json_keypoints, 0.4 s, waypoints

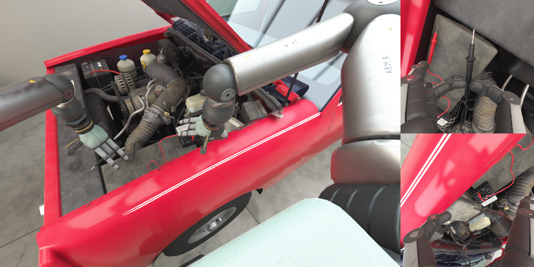R 498 -233 1169, 43 -10 -90, 55 82 17, 60, tips 0 -39 137, 23 99 132, 0 39 139, -23 103 129. L 630 128 1086, -13 -15 -98, 85 49 -19, 3, tips 0 12 128, 23 -78 145, 0 -8 130, -23 -78 145. Base. Head -25 48. Camera 128 -35 1645, 60 -28 -74, -42 -91 0
{"right": {"points": [446.9, -220.6, 1276.8, 476.0, -265.5, 1162.2, 519.9, -200.1, 1175.6], "thumb": [0.0, -38.8, 136.7], "index": [23.0, 99.5, 132.0], "middle": [0.0, 38.8, 139.3], "ring": [-23.0, 102.6, 128.8]}, "left": {"points": [646.0, 146.1, 1203.9, 639.8, 134.0, 1084.1, 620.3, 122.8, 1088.5], "thumb": [0.0, 12.4, 128.1], "index": [23.0, -78.4, 144.8], "middle": [0.0, -8.2, 130.1], "ring": [-23.0, -78.3, 144.7]}, "base": [0.0, 0.0, 0.000], "head": [-0.437, 0.836]}

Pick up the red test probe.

{"right": {"points": [446.6, -220.0, 1277.8, 470.4, -272.8, 1161.5, 525.1, -191.3, 1178.3], "thumb": [0.0, -49.2, 145.2], "index": [23.0, 103.1, 128.4], "middle": [0.0, 47.6, 146.9], "ring": [-23.0, 102.7, 128.7]}, "left": {"points": [652.7, 200.1, 1225.9, 644.2, 169.7, 1109.7, 632.8, 154.6, 1116.2], "thumb": [0.0, 4.5, 123.2], "index": [23.0, -78.3, 144.7], "middle": [0.0, 4.3, 122.3]}, "base": [0.0, -0.1, 0.000]}
